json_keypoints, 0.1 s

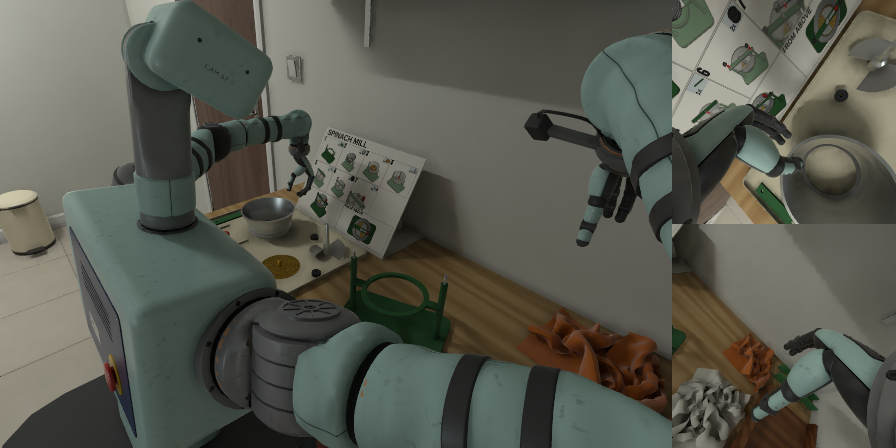R 442 -345 397, 0 0 -100, 100 0 0, 81, tips 13 -10 103, 18 89 104, 3 89 105. L 557 468 123, -59 9 -80, -79 14 60, 30, tips 13 -18 104, 18 -61 105, 4 -61 105. Base. Camera -69 -441 629, 57 65 -50, 75 -66 0
{"right": {"points": [441.9, -345.3, 517.0, 391.4, -345.4, 397.1, 492.0, -345.4, 396.9], "thumb": [12.6, -10.3, 103.3], "index": [17.8, 89.0, 104.3], "middle": [3.4, 89.5, 105.3]}, "left": {"points": [627.4, 457.8, 218.9, 536.9, 472.0, 137.4, 576.5, 464.9, 107.6], "thumb": [12.9, -18.0, 104.4], "index": [17.7, -60.7, 105.3], "middle": [3.5, -60.6, 105.3]}, "base": [0.0, 0.0, 0.000]}

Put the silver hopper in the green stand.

{"right": {"points": [441.8, -345.6, 517.0, 391.2, -345.5, 397.1, 491.8, -345.5, 396.9]}, "left": {"points": [627.3, 468.4, 202.2, 536.0, 484.5, 122.0, 575.0, 477.4, 91.7], "thumb": [12.9, -17.6, 104.5], "index": [17.7, -59.9, 105.5], "middle": [3.5, -60.5, 105.3]}, "base": [0.0, -0.1, 0.000]}
